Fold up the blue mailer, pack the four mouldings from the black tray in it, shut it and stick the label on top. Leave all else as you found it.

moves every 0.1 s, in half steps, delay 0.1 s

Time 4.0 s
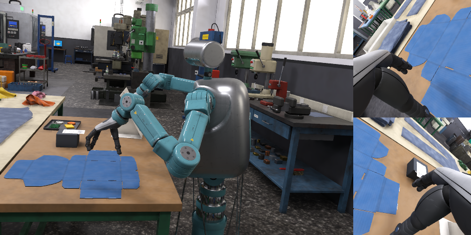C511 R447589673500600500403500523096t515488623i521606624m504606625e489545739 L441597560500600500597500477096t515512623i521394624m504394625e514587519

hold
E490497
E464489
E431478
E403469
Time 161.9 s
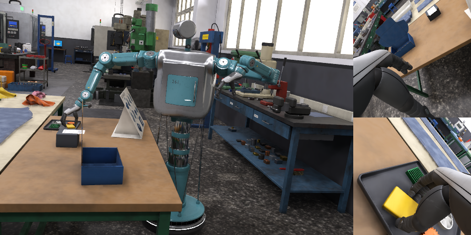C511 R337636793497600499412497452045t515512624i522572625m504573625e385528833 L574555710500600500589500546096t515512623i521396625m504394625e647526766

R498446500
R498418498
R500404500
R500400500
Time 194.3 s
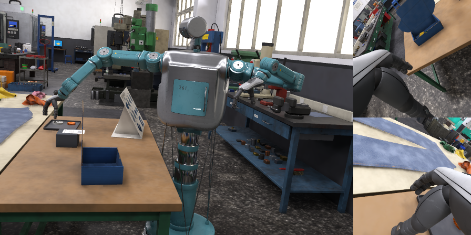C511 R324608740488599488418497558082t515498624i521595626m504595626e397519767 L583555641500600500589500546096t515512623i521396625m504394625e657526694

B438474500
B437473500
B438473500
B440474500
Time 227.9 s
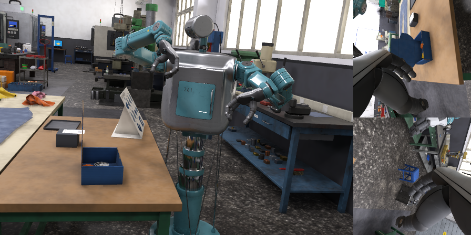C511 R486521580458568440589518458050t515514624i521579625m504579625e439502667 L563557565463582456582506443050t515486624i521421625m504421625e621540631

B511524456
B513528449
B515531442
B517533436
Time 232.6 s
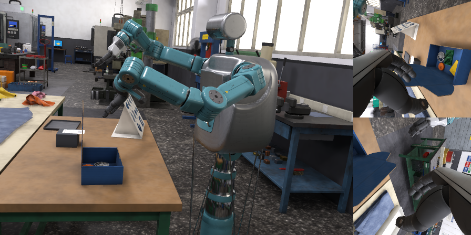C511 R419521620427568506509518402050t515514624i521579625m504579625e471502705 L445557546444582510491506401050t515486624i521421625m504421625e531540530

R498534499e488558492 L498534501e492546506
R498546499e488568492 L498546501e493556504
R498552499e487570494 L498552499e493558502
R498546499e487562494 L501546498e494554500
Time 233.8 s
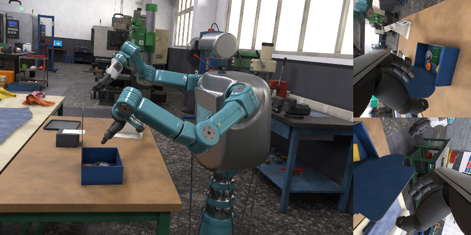C511 R419546620428569506509518402050t515514624i521579625m504579625e463537702 L445582546445583510492507401050t515486624i521421625m504421625e528571531

R500540500e487556494 L500540500e495554495
R502540501e485558494 L500538500e495554495
R502528501499500502500e486552490 L500528500499500502500e493550494
R502514501e490534491 L502514501e495534496
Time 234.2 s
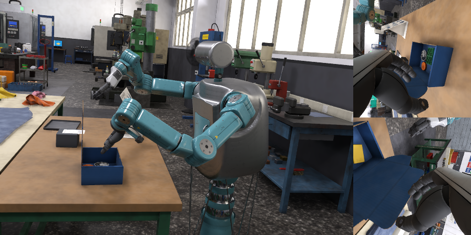C511 R419555620428569506509518402050t515514624i521579625m504579625e461549701 L445591546445583510492507401050t515486624i521421625m504421625e527582530

R502502501e496514493
R502496501
L500500500
hold
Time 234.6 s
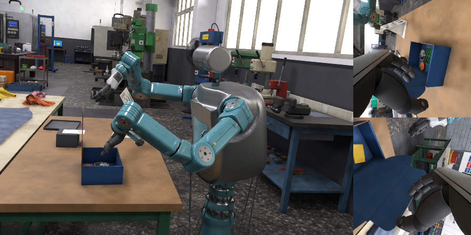C511 R419556620427568506509518402050t515514624i521579625m504579625e459554700 L445592546444582510492506401050t515486624i521421625m504421625e526587529

hold
R478506496
R459510490500502500500
R467508491
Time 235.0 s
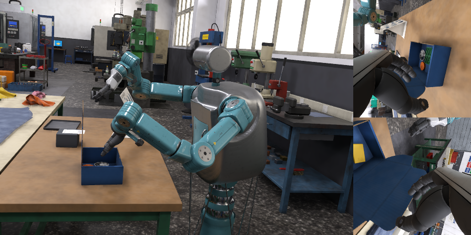C511 R418556620427568506509518402050t515514624i521579625m504579625e459554699 L445592546444582510491506401050t515486624i521421625m504421625e526587529

hold
hold
hold
R485506496
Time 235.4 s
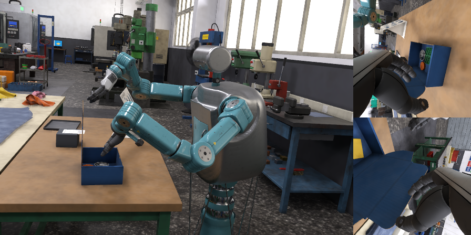C511 R414557619427568507508518402050t515514624i521579625m504579625e459554698 L445593546444582510491506401050t515486624i521421625m504421625e526587529

R471512492
R465514490
R469512491
R483512495
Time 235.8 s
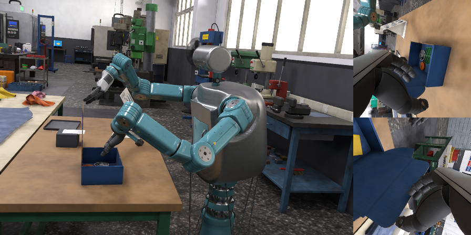C511 R409559618427568507508518402050t515514624i521579625m504579625e459554696 L445593546444582510492506401050t515486624i521421625m504421625e526587529

R498514499
R517512505
R533512509
R540518513
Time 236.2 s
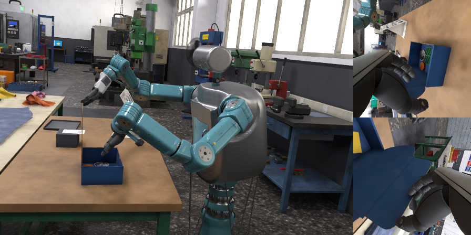C511 R408561617427568506508518402049t515514624i521579625m504579625e459556696 L445593546444582510491506401050t515486624i521421625m504421625e526587529

R538524513
R536530512
R534536514m502503502
R531540515m502505503
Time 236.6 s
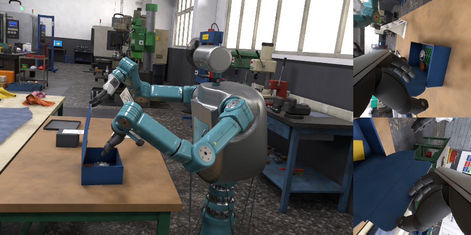C511 R417562619426567505508516402048t515514624i521579625m503576623e459559701 L445592546444582510491506401050t515486624i521421625m504421625e526587529

R529546515m502506503
R525556513508502494500
R520560512m503508504
R512556510m503508503
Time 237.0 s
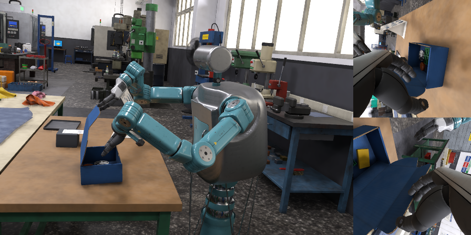C511 R425567621426567505508516402049t515514624i521579625m503577624e460563704 L445593546444582510491506401050t515486624i521421625m504421625e526587529

R511550505m503506502
R508550502
R498554501t499500500
R492558500
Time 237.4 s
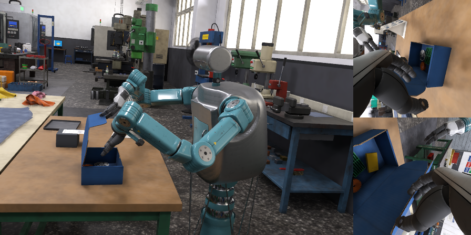C511 R427576622426567506508517402050t516514624i523579626m503580625e461568707 L445592547444582510491506401050t515486624i521421625m504421625e526587529

R489560501
R487560501i495499499
R490552499m505504502
R506546502i498499500m503502501
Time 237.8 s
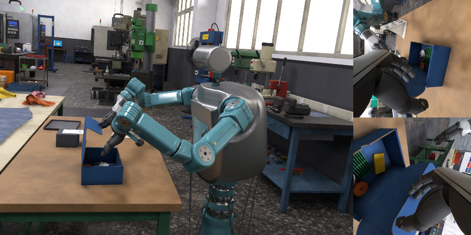C511 R426586622427568506508518402052t515514624i522580625m505582626e462573708 L445593546444582510492506401050t515486624i521421625m504421625e526587529

R517540505i500500501
R513526506i501500500m502500500
R506508502i501500500m499497499
Rm498497498
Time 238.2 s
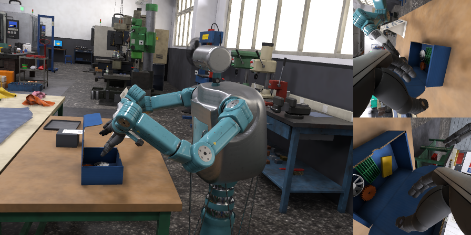C511 R428594623427568507508518402052t515514624i521579626m508583627e463578710 L445593546444582510491506401050t515486624i521421625m504421625e526587529

Rm496497499
hold
hold
R496496551495486496500 L465510515491512502500
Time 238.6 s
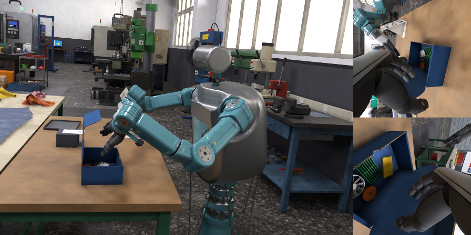C511 R428594623427568507508518402050t515514624i521579625m505580626e463578710 L445593546444582510491506401050t515486624i521421625m504421625e526587529

R492490600490470493500e532490630 L431518530482524503500
R484490622486464490500 L413518542478528504500
R478490614487462488500 L419518535478526504500
R472492604489464487500 L451512517485516502500
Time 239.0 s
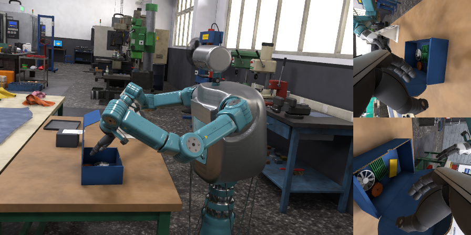C511 R426593639431571491525512404050t515514624i521579625m504579626e469576730 L433595552444582510478496403050t515486624i521421625m504421625e515580536

R465492600492464485500 L481504507
R455498579496466486500
R444504551499466489500
R437512524505468491500
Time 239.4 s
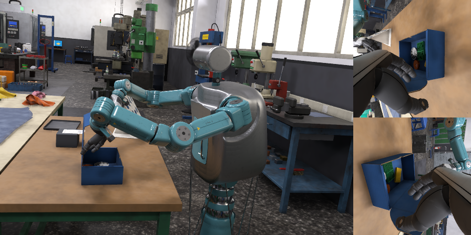C511 R420592658443577470550503413050t515514624i521579625m504579626e476573743 L427597554444582508471490405050t515486624i521421625m504421625e509574541

R433514502510470494500 L501502498
R427520471515474500500
R425522450520476504500
R451516461515486504500
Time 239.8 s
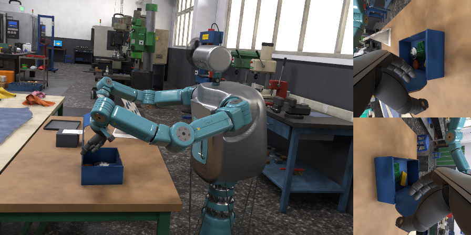C511 R406595659454580462568504427050t515514624i521579625m504579626e467571728 L427597554443582508471489405050t515486624i521421625m504421625e509574541

R482506484
hold
hold
R499500498
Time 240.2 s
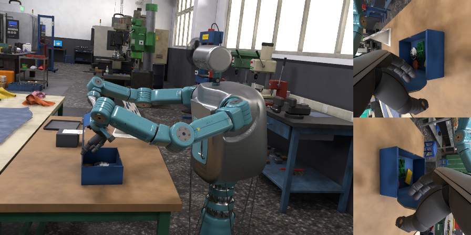C511 R400597654455582464573510432050t515514624i521579625m504579626e462568716 L427597554444582508471490405050t515486624i521421625m504421625e509574541

hold
hold
hold
R499500498
hold
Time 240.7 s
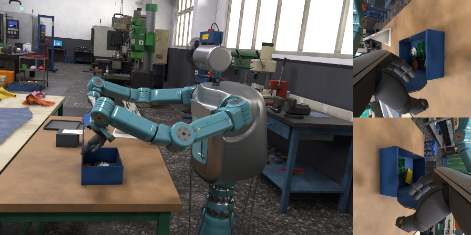C511 R400597654455582465572510432050t515514624i521579625m504579626e462568716 L427597554444582508471490405050t515486624i521421625m504421625e509574541

hold
hold
R507506475 L490506526502498501500
R513512448498502499500 L483512553
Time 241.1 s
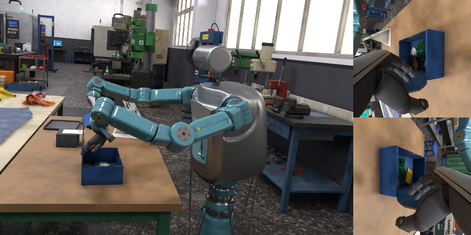C511 R400597653455582465572510432050t515514624i521579625m504579626e462568715 L427597554443582508472490405050t515486624i521421625m504421625e509574541

R515516433496502499500 L480516565502498501500
R514514437494506498500 L481514559504494501500
R511508460488514497500e504518507 L490508541512486503500
R511500482481522495500 L500502521519476505500
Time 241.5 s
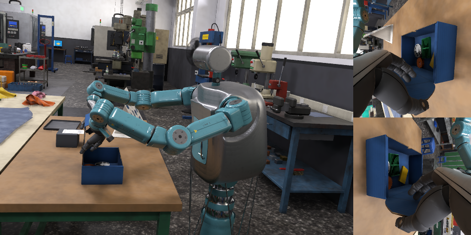C511 R402600640454581464570508429052t516512624i521579625m504579626e462571711 L423600567443582508475492403053t516489624i521421625m504421625e507578545

R509498496477528493500t500503500 L506498508525472507500
R509496498477530493500t500502500i500499500m500499499 L507496506525472507500t499497500
R509496498474530495500t501507500i500496500m500497499 L507496506525470507500t500493500i500503500m500502500
R509498498474530495500t501513499i500492499m499495499 L509498507525470507500t501487499i500507499m500503499
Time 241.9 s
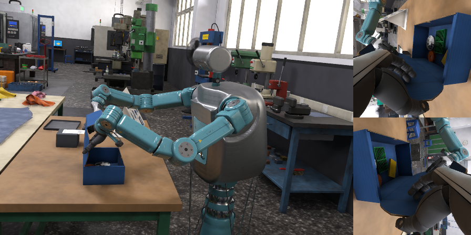C511 R404599639451578461556494418052t515512624i521579625m505580626e465576719 L423599568438578509493506400053t515489624i521421625m504421625e513588543

R511498499475530493500t502516498i500491499m499494499 L508498509525470507500t502481498i500510499m500505499
R511498497477528493500 L507498510525472507500t502480497i499510499m500506499
R509500492483522495500t501505500i500499500m500499500 L505500512517478505500
R507502490490516497500t500505500i500497500m500496500 L503500511510484503500t501492499i500502500m500502500
